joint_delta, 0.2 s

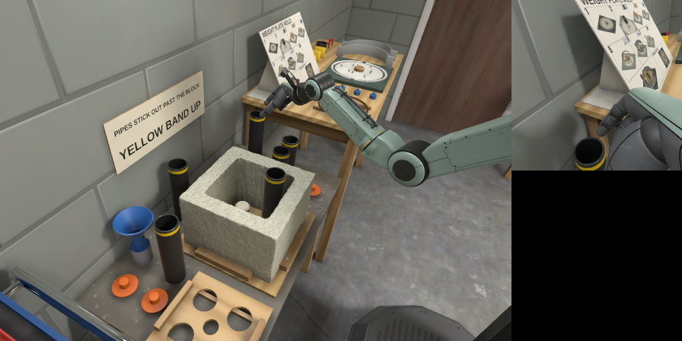R joints 21 36 75 -9 -58 68, 837 -287 263, 65 20 -73, 28 -96 -1, 50, tips 20 9 149, 20 103 150, 8 53 89, -13 48 79. Torso joints 557. Base. Camera 416 674 800, 33 -71 -62, -89 -46 6

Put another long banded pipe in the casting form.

R509542408485551516499t500500500i500500500m500500499r500500500 B500500500
